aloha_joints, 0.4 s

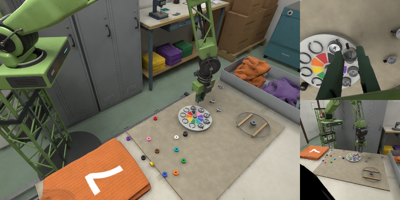R joints 5 61 99 1 20 -123, 886 -69 67, 1 0 -100, 89 46 1, 24. Torso joints 849. Base. Camera 580 -760 741, 4 73 -68, 100 -6 -1
[0.085, 1.062, 1.727, 0.013, 0.346, -2.149, 0.23, 0.849, 0.000, 0.000, 0.000]

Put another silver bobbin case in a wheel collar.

[0.123, 1.033, 1.885, -0.004, 0.221, -2.276, 0.17, 0.849, 0.000, 0.000, 0.000]
